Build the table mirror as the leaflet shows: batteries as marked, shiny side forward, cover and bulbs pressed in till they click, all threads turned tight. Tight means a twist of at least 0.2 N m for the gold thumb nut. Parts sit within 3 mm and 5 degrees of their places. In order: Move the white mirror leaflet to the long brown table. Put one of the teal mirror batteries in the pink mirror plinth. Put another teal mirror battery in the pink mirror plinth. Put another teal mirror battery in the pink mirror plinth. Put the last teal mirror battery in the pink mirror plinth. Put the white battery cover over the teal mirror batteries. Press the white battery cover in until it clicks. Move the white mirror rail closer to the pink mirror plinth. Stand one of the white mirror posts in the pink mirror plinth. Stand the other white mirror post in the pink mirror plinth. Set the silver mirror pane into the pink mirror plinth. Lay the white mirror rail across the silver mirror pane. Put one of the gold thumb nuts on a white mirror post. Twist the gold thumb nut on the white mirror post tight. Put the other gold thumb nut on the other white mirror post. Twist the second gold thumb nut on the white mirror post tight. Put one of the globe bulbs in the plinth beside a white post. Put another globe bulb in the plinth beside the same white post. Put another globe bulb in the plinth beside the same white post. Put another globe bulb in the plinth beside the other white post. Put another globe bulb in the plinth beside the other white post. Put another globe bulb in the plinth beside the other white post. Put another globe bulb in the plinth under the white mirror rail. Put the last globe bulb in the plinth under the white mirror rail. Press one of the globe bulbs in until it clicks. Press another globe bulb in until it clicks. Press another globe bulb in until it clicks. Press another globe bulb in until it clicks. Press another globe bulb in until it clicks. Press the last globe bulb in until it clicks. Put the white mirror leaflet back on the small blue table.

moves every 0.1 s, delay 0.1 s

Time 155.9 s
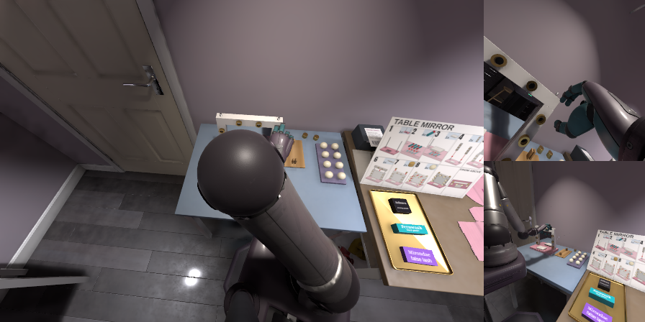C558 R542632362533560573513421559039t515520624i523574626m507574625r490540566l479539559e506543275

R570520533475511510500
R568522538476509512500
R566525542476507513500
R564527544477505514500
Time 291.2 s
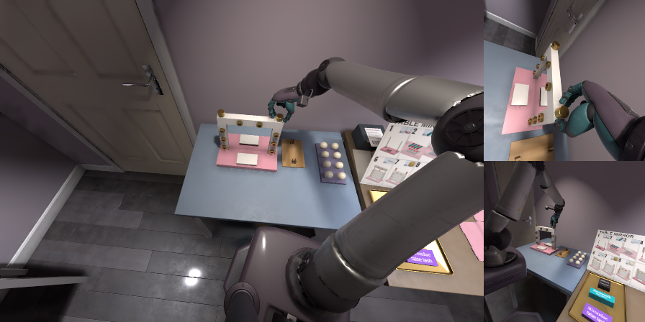C558 R537622377501600500408501540033t515522624i523571625m506571625r490540566l479539560e577544289

R501500499499426501500
R501500499499434500500t500504500i500495500m500495500
R501500499499473500500t500504500i500495500m500495500
R501500498499518500500t500504500i500495500m500495500
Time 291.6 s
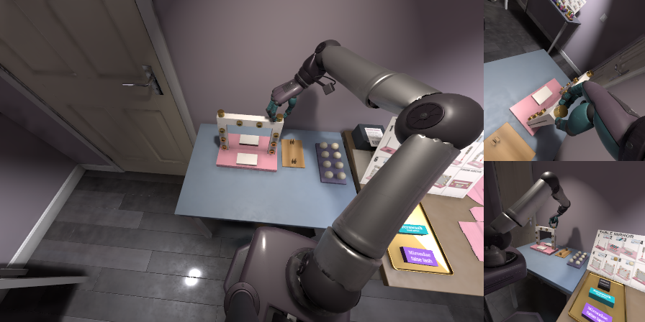C558 R537621377500600501407500463024t515526624i524566625m506566625r490540566l479539560e579558306

R501499497499552500500t500504500i500499500m500495500
R501499497499567500500t500499500i500501500m500495500
R501500498500572500500t501504499i500497499m500498499
R501500498500574500500t502510497i499493498m500495497r500500498l500500498
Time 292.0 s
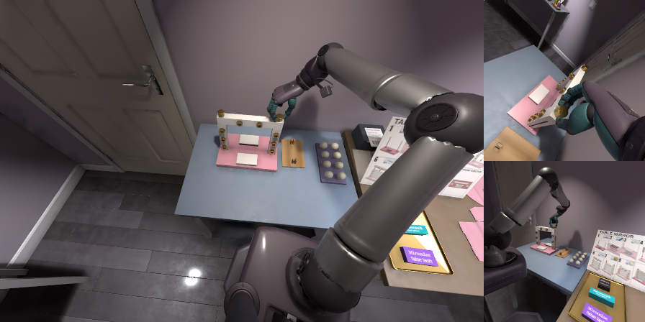C558 R537621377500600500401500514022t514526625i524565626m506562626r490540566l479539560e578545291

R502501498501572500500t503517496i499491498m500494497r500500497
R501501498501570500500t503518496i499492498m500492497l501500497
R501500498501562500500m500492497r500500497l501501497
R500500498501554500500t503516496r500500497
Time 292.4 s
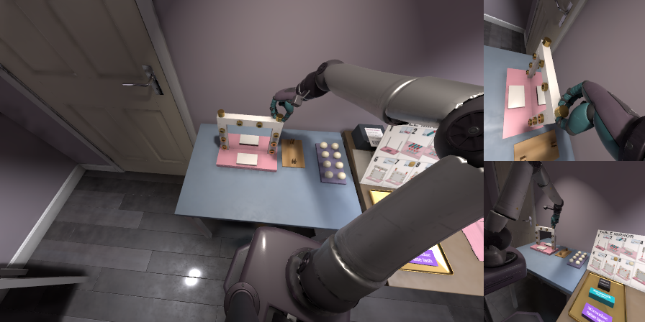C558 R537622377501600499442501581019t514528624i524563625m506562625r490540563l479539557e563533276

R500500498501547500500i498492497l500500498
R499500498501545500500m499491496r500500497l500500498
R499500498501544500500
R499500498501543500500r500501497l500501498
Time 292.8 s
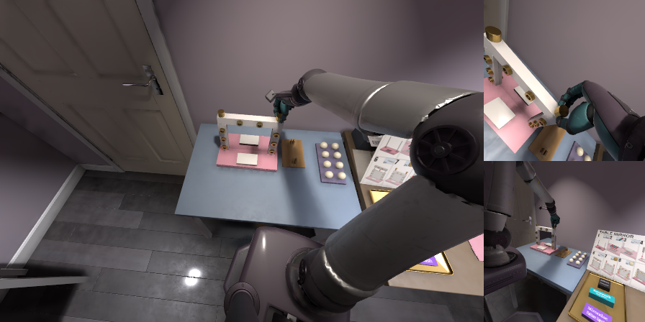C558 R538622377500600499493501600019t514529624i524563625m506562625r490540560l479540554e549531271

R499499498501539499500t502512497i499494499m500494498
R499499498501517499500t501504499i500498499m500498499r500500501l501500500
R499500498500491499500t500499500i500501500m500501500l500499501
R500500498500470500500t501496500i500503500m500503500
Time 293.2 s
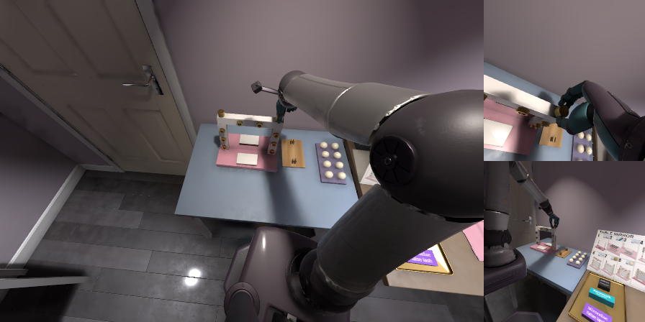C558 R537622377500600500528500596019t513529624i524563625m506563626r490541558l479541553e543531271

R500500499500461500500t500495500i500505500m500504500
R501499499501458500500t501494500i500507500m501507499r500500502l500500502
R501498500501457500500t501497500i500505500m501507499l500500503
R501498499501455500500i500502500m501504500l500500503
